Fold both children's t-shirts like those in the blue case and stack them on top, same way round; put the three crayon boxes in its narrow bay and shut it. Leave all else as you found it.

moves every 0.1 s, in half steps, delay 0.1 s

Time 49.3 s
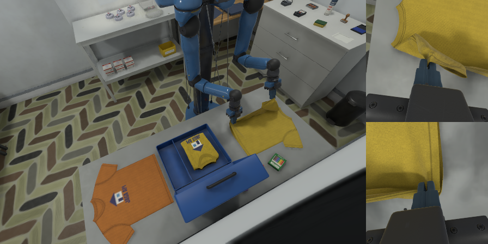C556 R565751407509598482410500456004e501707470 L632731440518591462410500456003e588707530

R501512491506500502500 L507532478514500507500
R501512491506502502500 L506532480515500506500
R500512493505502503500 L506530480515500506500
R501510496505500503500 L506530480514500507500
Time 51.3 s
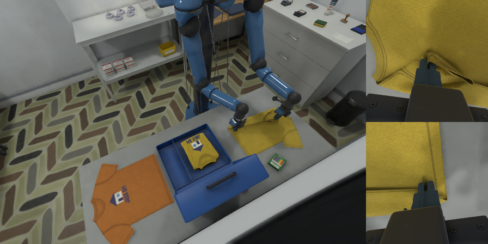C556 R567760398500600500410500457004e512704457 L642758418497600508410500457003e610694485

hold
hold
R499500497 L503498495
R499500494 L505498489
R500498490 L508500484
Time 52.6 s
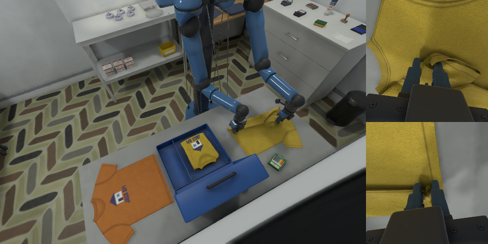C556 R567760395500600500410500457024e513703455 L645758412497600508410500457024e613690479

R506496487 L505500489
R509494480 L508498481
R511490476 L511492476
R508484481 L510482478
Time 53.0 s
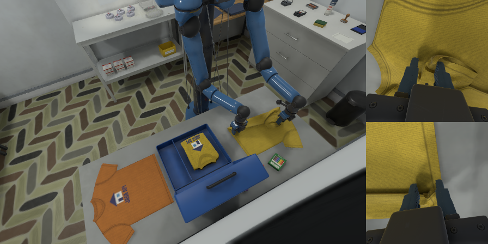C556 R568759392500600500410500457030e515702452 L646758409497600508410500457030e614687476

R505478489 L508470481
R506466487 L509456480
R508458481 L511446473
R510458478 L515450467493500496500
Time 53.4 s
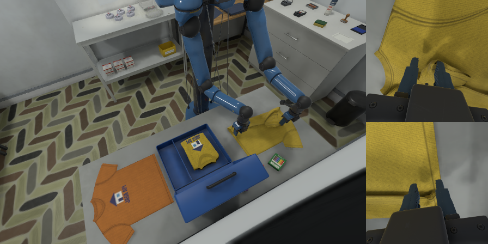C556 R570753388500600500410500457030e518700448 L649750403497600508410500457030e617681470

R512460472 L516464462486500493500
R514466468 L516472462481500492500
R516468465498500499500 L514474461480502491500
R517472464497502498500 L514476461480502491500
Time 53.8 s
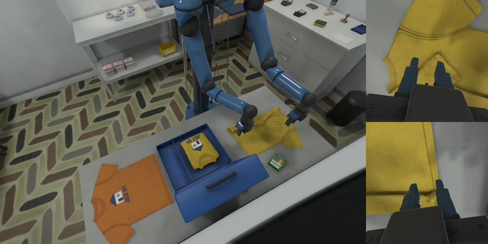C556 R573745381500600500410500457030e523696442 L652742395502600497410500457030e617681469

R517474461496502499500 L514478459480500491500
R518478459 L514482459480500491500
R519482457498500499500 L512484457478500490500
R518484456497500498500 L512486457478500490500
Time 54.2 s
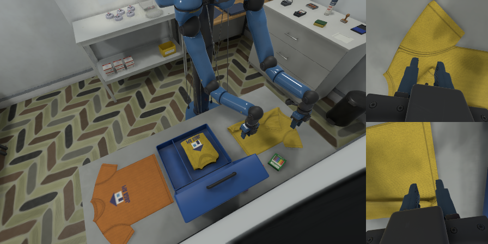C556 R577740372501600498409500458030e528691435 L655738386509598481409500458030e616681470

R516488458 L511490459480500491500
R516492465 L508494467483500493500
R512494475498500499500 L504496476487500494500
L503498488
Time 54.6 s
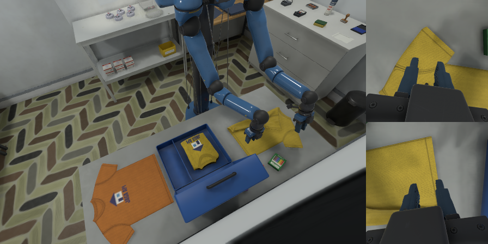C556 R581738365502600496409500458030e531687430 L657736378515594469409500457030e616681469

R501498498
R500500500 L500498500
hold
hold
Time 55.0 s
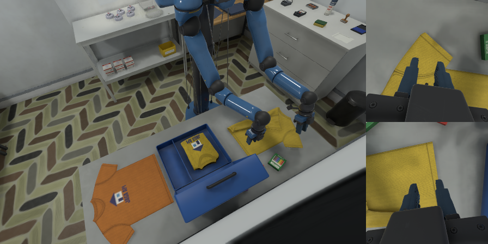C556 R581737363502600496409500458030e531686429 L658736377516593467409500457030e616681469

R500508500e499512502 L499508502e499512502
R499524502e499526502 L499524502e499526502
R499540502e499538502 L500540500e500536500
R500550500e499542502 L501550498e500540500
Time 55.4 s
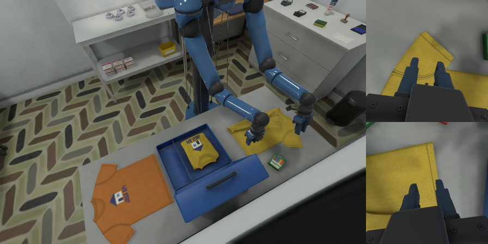C556 R581741363502600496409500458030e531688429 L658740377516593467409500457030e616684469

R500550500e500542500 L500550500e500542500
R500542500e500542500 L500542500e499542502
R500538500e500542500 L500538500e500542500
R500540500e500542500 L499540502e500542500
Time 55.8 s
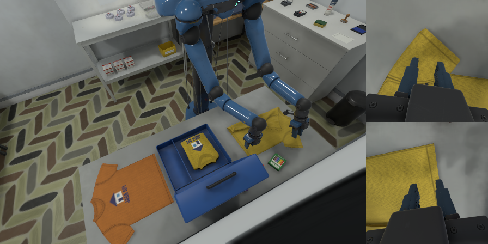C556 R581753363502600496409500458030e531700429 L658752377516593467410500457030e616695469

R500534500e500542500 L499534502e499542502
R500518500e500534500 L500520500e500534500
hold
hold
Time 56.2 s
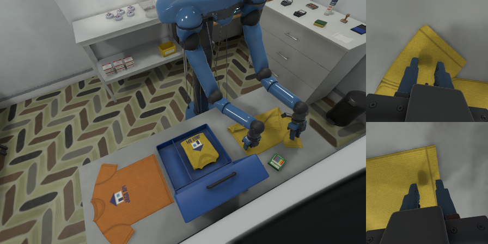C556 R581758363502600496409500458030e531706429 L658757377516593467409500457030e616702469

R499500502
hold
hold
R506502487 L505502489496500499500
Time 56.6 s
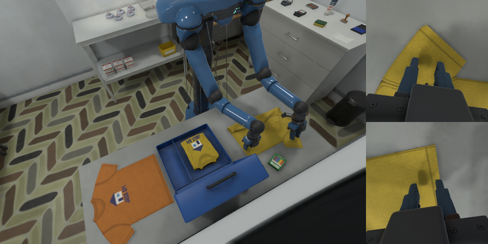C556 R581758363502600496409500458030e531706429 L658756377516593467409500457030e616702469

R514506473502498501500 L509504477494500498500
R522506457503496502500 L515506464491498496500
R528508449505498503500 L519508455489498495500
R524508454504498501500 L517506461491498496500
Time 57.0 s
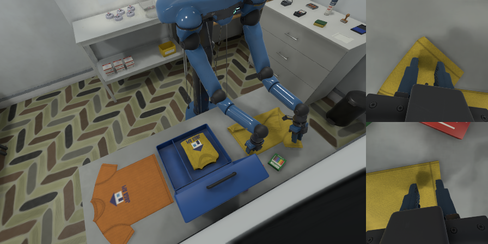C556 R585759356501600498410500456030e535700423 L660758371518591462410500457030e617699467

R516506465503498499500 L513502470492498497500
R507502483 L506500485
R502498497500500500500
hold
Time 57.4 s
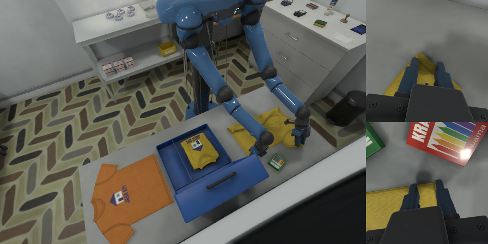C556 R588760350500600500410500456030e541685413 L663758365520589458410500456030e619693462

hold
R498504499 L501506498
R499508497 L501510498498500499500
R499508497 L501508498
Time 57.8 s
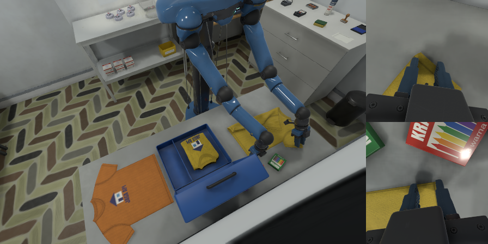C556 R588761350500600500410500456030e541685413 L663759365520588458410500456030e619693462

R499506497 L501508498
R498504499
hold
hold
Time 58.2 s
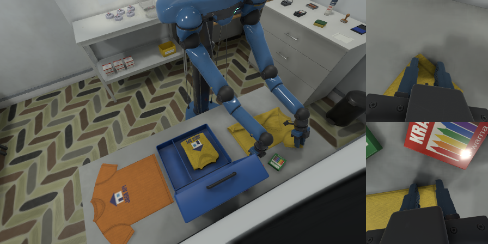C556 R588762349500600500410500456030e542682412 L663760365521588457410500456030e619692461

hold
L500502500
R499504502 L500504500
R499506502
R499506502 L500504500
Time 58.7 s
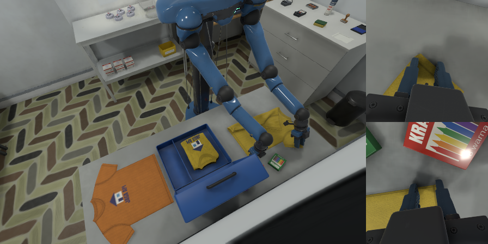C556 R588763349500600500410500456030e542683412 L663761365521588457410500456030e619692461

R499508502 L501506498
L501506498
R499508502502500501500 L501508498
hold
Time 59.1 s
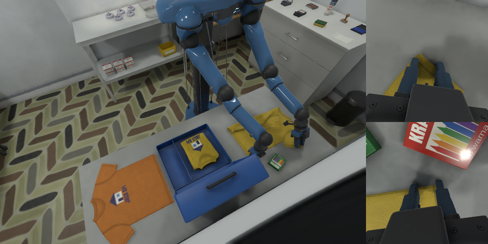C556 R588763349500600500410500456030e543681411 L663761364521588457410500456030e620690460

hold
R499508502
hold
R499510502
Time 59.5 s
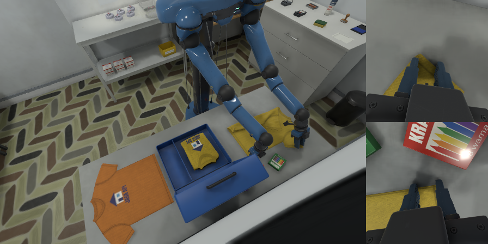C556 R588763349500600500410500456030e543681411 L663761364521588457410500456030e620690460

R501510503500500500492 L500508500501500498492
R502510504
R504508505502500501490 L500508500502500501490
R505508503502500501490 L500508500502500501493
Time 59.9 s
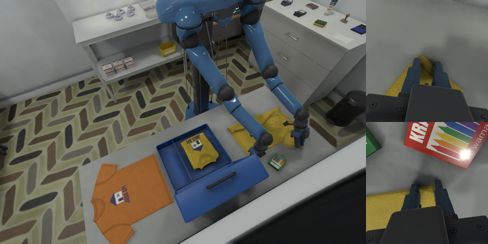C556 R588763350500600499410500456021e543681411 L663761364521588457410500456020e619690460

R505510503500500500490 L500510500500500500490
hold
R502510504500500500495 L501508503502500501495
R505510503502500501495 L502510501502500501495
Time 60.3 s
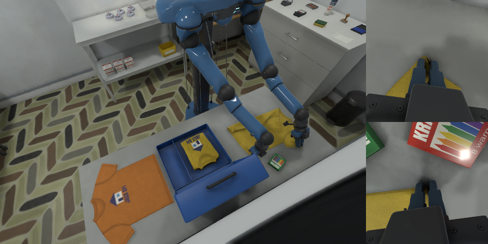C556 R589763350500600499410499456006e543681411 L663761364521588457410500456005e619691460

R505510503
R503508502501500498500
hold
R500510500500500500490
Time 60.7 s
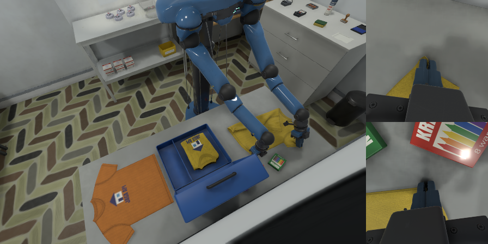C556 R590763351500600500410500456005e544679411 L663761364521588457410500456004e620690460

hold
hold
R501506503498500499500 L498502506500500500500
R498502506495500497500 L494494515498500499500
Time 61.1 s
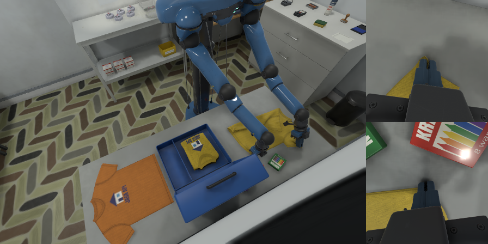C556 R590763351500600499410499456003e544679411 L663761364521588457410500456004e620690460

R495498511489500495500 L490482525497500498500
R492490519487500494500 L489468531495500497500
R491486520487500494500 L486464534494500498500
R490484518486500493500 L485464536494502498500
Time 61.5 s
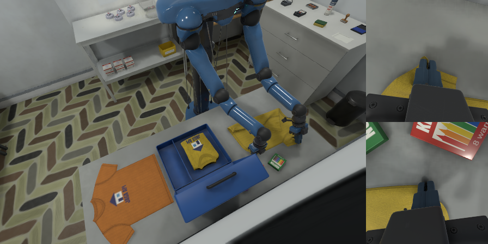C556 R589761353505599491410500456003e537698422 L661755371523586454410500456004e615704471

R493484514485500494500 L486466534495502497500
R494486515486500495500 L488466533493500496500
R494486515487502494500 L486466532492500497500
R493486514486502493500 L486468532494500498500
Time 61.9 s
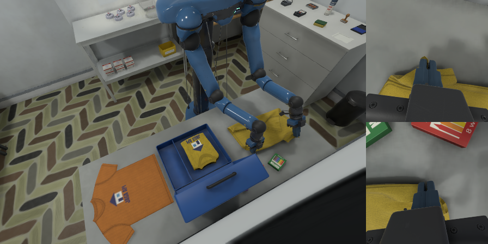C556 R587757357510597480410500456003e531708431 L657748378524583449410500457004e611712480

R493484514486500493500 L488466533495500497500
R492484516487500494500 L488466533495500497500
R493486514487500494500 L488466533494500498500
R494486515486500495500 L488468533494500498500
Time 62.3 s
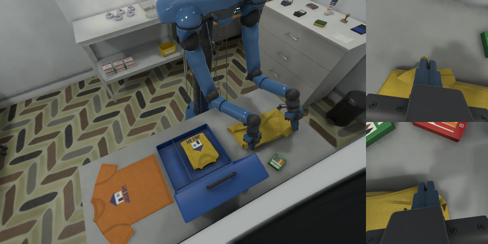C556 R585754360514595471410500457003e527713436 L655741385526580446410500457004e608715485

R494488515485500494500 L488476533495500497500
R493490514486500493500 L488484533495500497500
R490496515487500494500 L486498534494500498500
R492502516487500494500 L486510534492500497500
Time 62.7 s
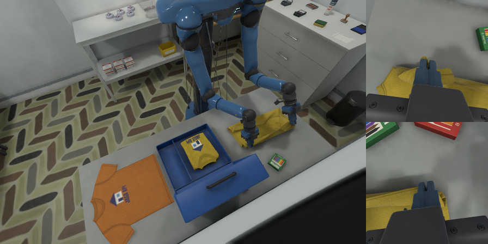C556 R584752363519590461410500457003e523718444 L652736392527577443410500457004e605719492

R493506514486500493500 L488522533493500496500
R493508514486502493500 L488530533495500497500
R493512514485502494500 L486532534494500498500
R492512516486500495500 L486532534494500498500
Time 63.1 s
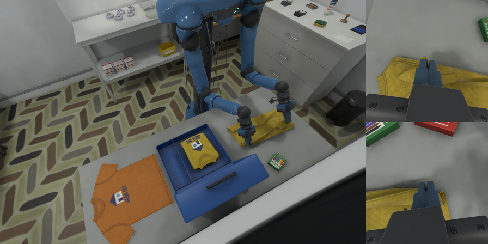C556 R582753366523584452410500457003e517722451 L649742399529574439410500457004e601724503

R490512515487500494500 L486530534495500497500
R490510515486500493500 L486530534493500496500
R492512516486500493500 L486532534492502497500
R493510514487500494500 L488530533494502498500
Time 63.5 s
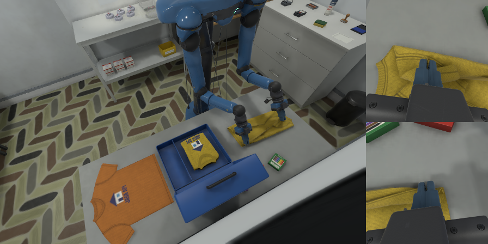C556 R580756370527578443410500457003e511725459 L646749407531570436410500457004e596727514

R492510512489500495500 L491524528497500498500
R494506508492500497500 L494518520497500498500
R498504503496500499500 L496510509
R499502502
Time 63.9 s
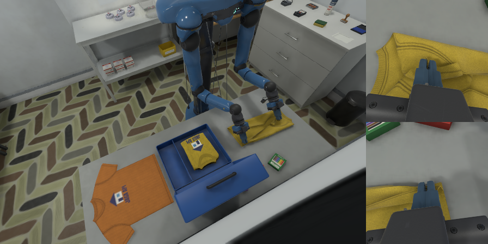C556 R579758372530572438410500457003e506727464 L644754412531568433409500458004e592728522

hold
hold
hold
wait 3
R497500501495500497500 L497502505494498498500
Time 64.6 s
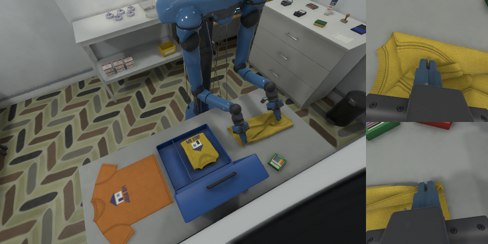C556 R579758372530572437410500457003e506727465 L644754412531568433409500458004e592728523

R493500503489502495500 L495504511489498495500
R492500504487502494500 L493506517487500494500
R493500507489500495510 L493506517491500496509
R494500505492500497500 L495506511495500497500
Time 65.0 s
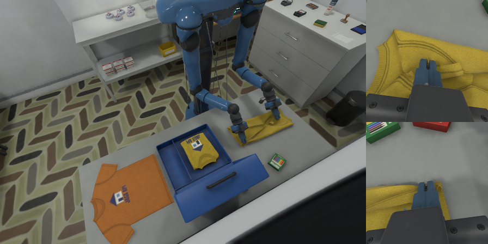C556 R578758373532566432409501458003e503727468 L642755415534561429410500457004e589728528

R495502504 L497504505
R495502504 L498502506
R493502507 L496500509
R490500515 L493500517
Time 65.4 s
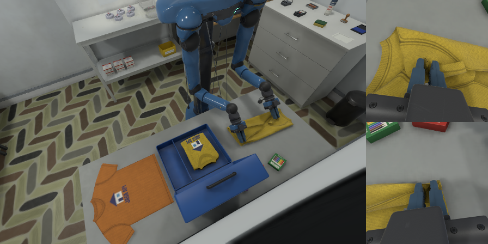C556 R576758374532564431409500458013e501728470 L642756417534560428410500457013e588728531

R487500523 L489500524
R483498529 L487498530
R480492533500500500507 L484494535502500501507
R481484535505500503500 L483490539505500503500
